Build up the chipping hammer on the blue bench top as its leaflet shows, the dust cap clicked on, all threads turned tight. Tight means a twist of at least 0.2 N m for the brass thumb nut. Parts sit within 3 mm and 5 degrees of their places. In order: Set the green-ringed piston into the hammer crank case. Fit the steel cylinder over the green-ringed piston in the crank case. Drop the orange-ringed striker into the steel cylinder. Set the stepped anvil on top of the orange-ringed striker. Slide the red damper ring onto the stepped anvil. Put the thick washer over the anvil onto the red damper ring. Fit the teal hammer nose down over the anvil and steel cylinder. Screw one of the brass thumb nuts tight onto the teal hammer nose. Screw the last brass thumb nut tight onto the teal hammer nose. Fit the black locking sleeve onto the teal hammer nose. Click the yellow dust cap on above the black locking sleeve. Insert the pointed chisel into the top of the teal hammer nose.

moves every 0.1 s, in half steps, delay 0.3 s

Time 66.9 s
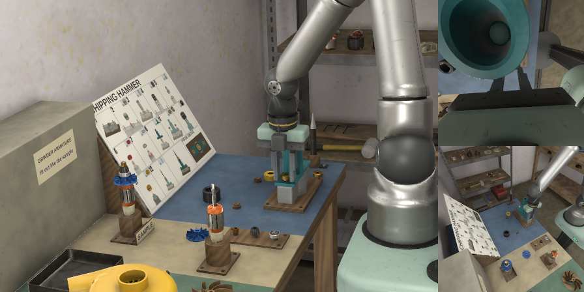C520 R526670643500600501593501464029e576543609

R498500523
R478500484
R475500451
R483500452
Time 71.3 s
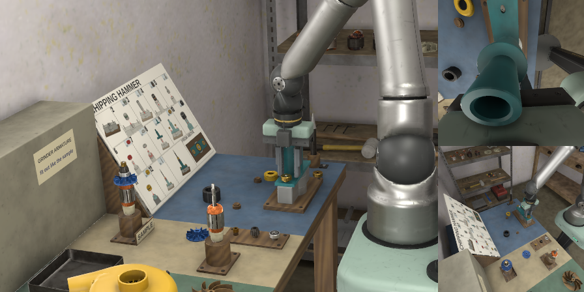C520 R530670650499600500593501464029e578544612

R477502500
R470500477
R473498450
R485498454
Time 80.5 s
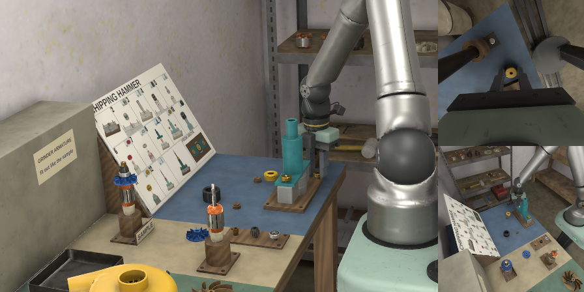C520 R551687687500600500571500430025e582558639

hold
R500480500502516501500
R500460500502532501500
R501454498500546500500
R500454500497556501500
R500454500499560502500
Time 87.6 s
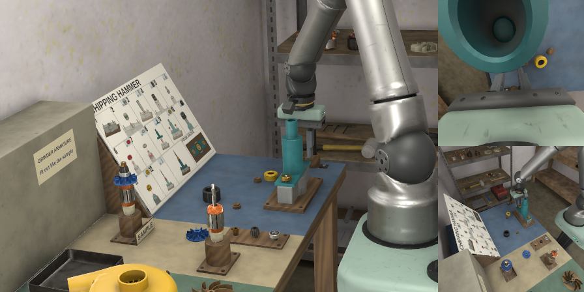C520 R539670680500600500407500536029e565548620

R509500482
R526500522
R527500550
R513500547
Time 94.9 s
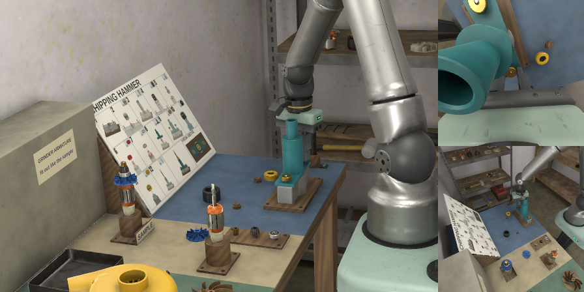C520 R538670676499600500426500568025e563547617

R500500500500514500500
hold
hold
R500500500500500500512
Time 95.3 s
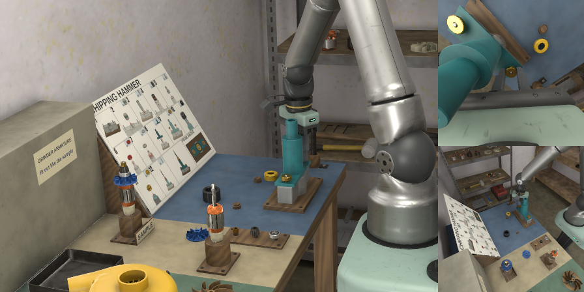C520 R538670676500600500453500588024e561547616

hold
hold
hold
hold
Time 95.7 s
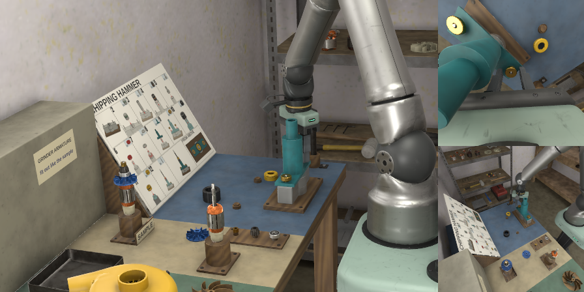C520 R538670676500600500454500589036e561547616

hold
R500500500500462500492
R500500500500420500500
R500500500500406500500
R499500497500414500500
R495500485500448500500
R492500474500482500500
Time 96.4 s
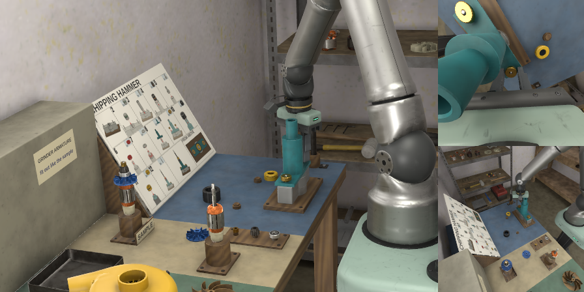C520 R538670676500600500423500564028e563547617

R498500476
R513500492
R525500526
R527500556
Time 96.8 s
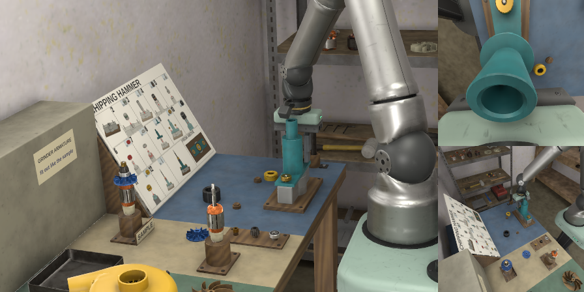C520 R537670672500600500407500536028e564546615

R516500561e502514535
R491500531
R471500481
R470500447
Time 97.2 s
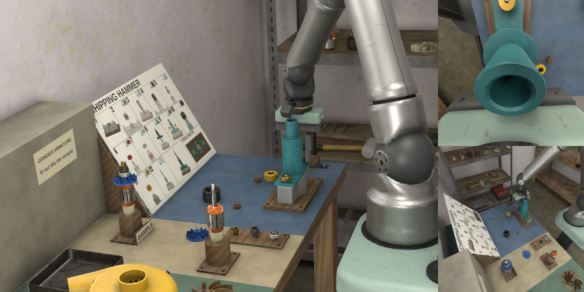C520 R540670678499600499406499535029e565548620

R485500441
R511500474
R531500522
R528500553
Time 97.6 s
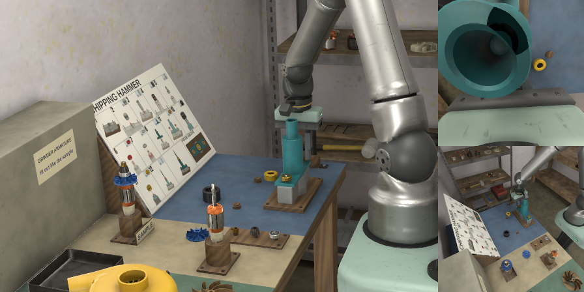C520 R537670673500600500407500536029e565546616

R514500556
R489502530
R473500482
R470500449
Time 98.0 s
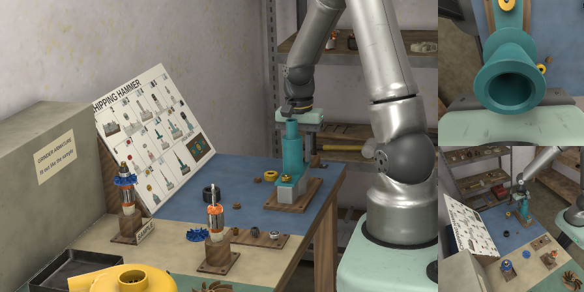C520 R539670676499600499406499535030e566547618

R477500447
R492500474
R506500506
R514500526
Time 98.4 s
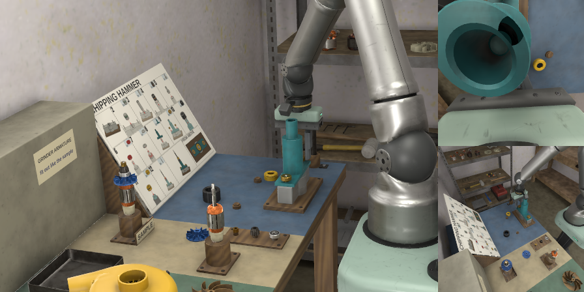C520 R538670676500600500407500536030e564547618

R510500520
hold
hold
hold
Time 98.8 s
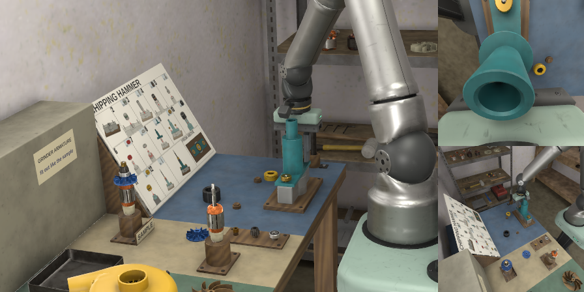C520 R538670675500600500407500536028e564547617

R500476500500490500508
R500452500500476500500
R500440500500458500500
R499438502500444500500
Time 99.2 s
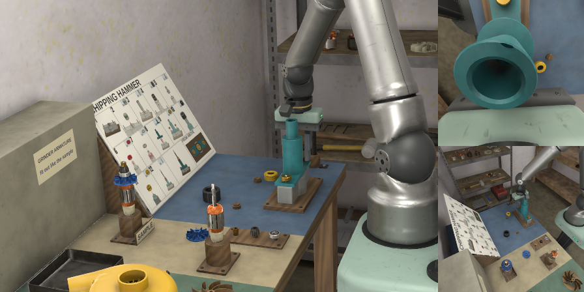C520 R538670676500600500406500535028e565546616

R500436500500438500500
R500436500500436500500
R500436500500436500500
R500438500500436500500
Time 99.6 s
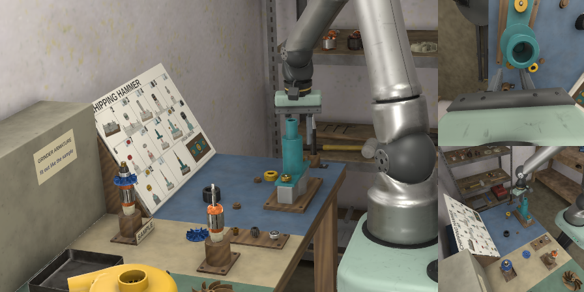C520 R538658676500600500400500507036e569544611

R498440493498436499500
R493442485498436499500
R486458467500436500500
R481474453500438500500
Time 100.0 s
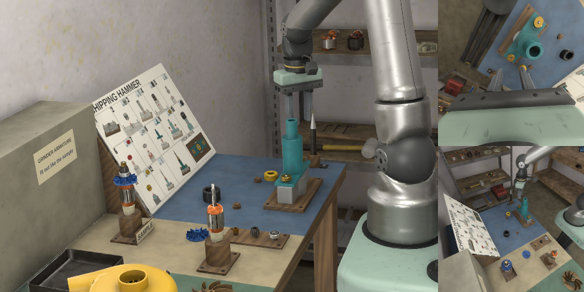C520 R538642675499600500412500453036e573541602

R478486443500436500500
R477494441500436500500
R477496441500436500500
R477498441500438500500
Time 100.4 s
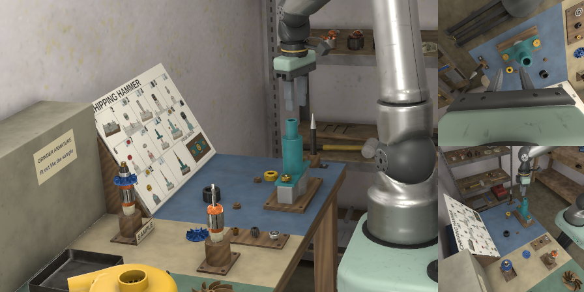C520 R535634667500600500444500417036e575539593

R479504441500438500500
R479514446500436500500
R486534463500436500500
R492552480500436500500
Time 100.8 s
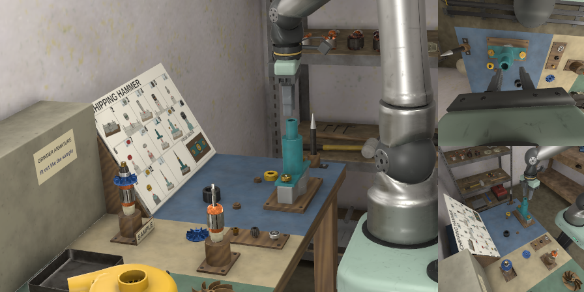C520 R530633654500600500490500400036e577539584

R496562492500436500500
R499562497500438500500
R500562500500438500500
R499564502500436500500
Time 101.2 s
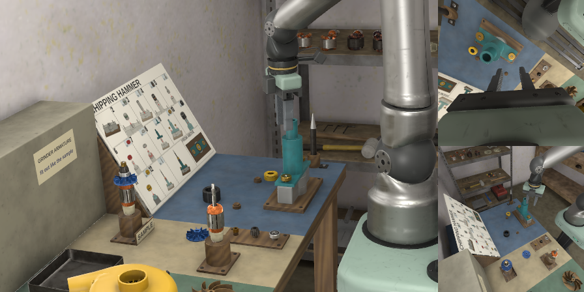C520 R527642647500600500539500408036e576539586

R500564500500436500500
R500560500500440500500
R500548500500454500500
R500536500500472500500e494506530
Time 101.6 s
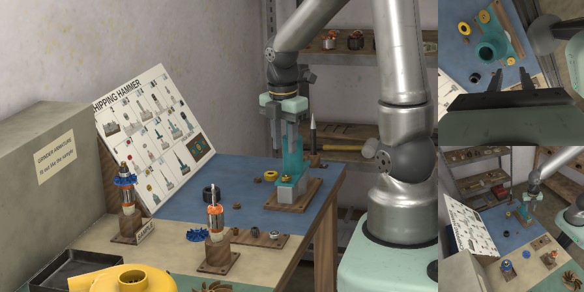C520 R527656647500600500578500437036e572540595

R500526500502488501500
R500522500
R498520499
R500516500500500500500
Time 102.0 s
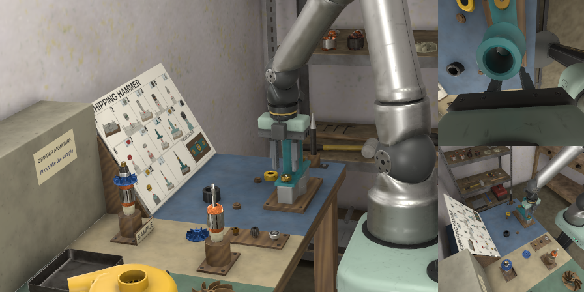C520 R527665647500600500593500462036e569541601

R500510500
hold
hold
hold
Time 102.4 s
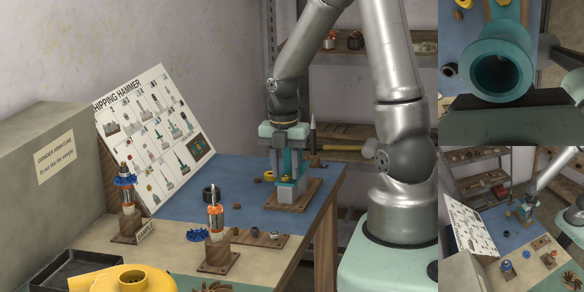C520 R527670647500600500593500464036e568542604

R507500515500500500492
R511500529
R501500526
R487500508
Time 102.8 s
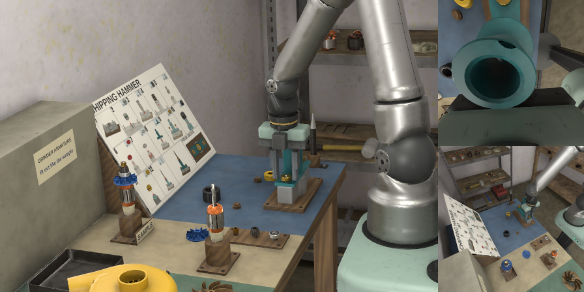C520 R527670647500600500593500464036e568542604

R476500472
R471500445
R484500445
R511500476
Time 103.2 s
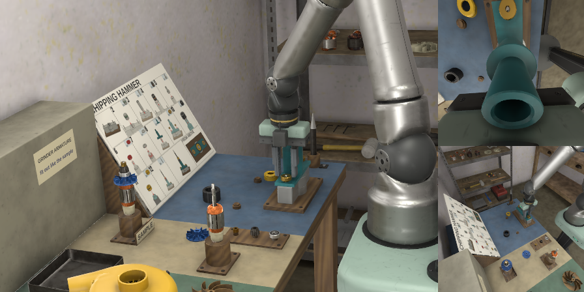C520 R528670650501600500593499463031e567543606

R527500518
R529500551
R515500552
R486500522
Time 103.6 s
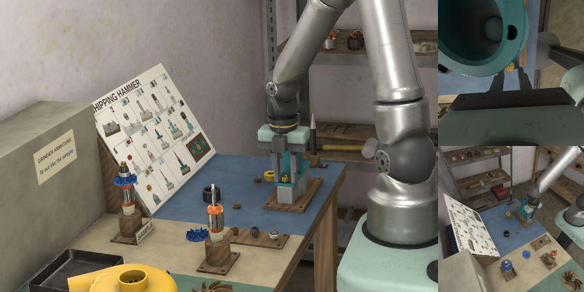C520 R527670643500600501593500465031e568542602

R469500480
R470500447
R484500443
R513500477
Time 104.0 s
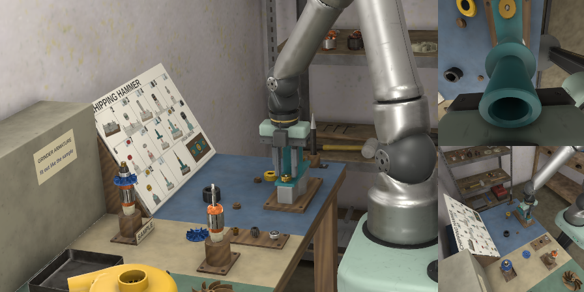C520 R528670650501600500593499464031e567543606

R531500522
R530500551
R523500549
R502500518
